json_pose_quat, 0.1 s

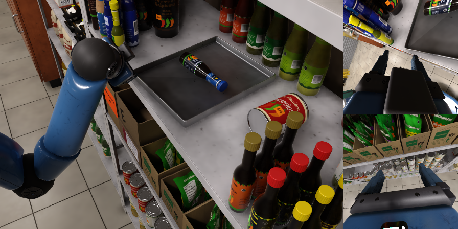R 361 -223 1017, 75 6 -65, 3 -100 -6, 94. L 523 294 1302, 45 66 -60, 23 -74 -63, 64. Camera 308 -354 1775, 34 64 -69, 88 -48 -1
{"right": {"position": [0.361, -0.223, 1.017], "rotation": [0.032, -0.909, 0.000, -0.415], "gripper": 0.094}, "left": {"position": [0.523, 0.294, 1.302], "rotation": [0.361, -0.895, -0.025, -0.261], "gripper": 0.064}}

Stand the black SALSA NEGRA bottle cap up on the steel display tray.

{"left": {"position": [0.554, 0.281, 1.318], "rotation": [0.423, -0.881, 0.114, -0.178]}}
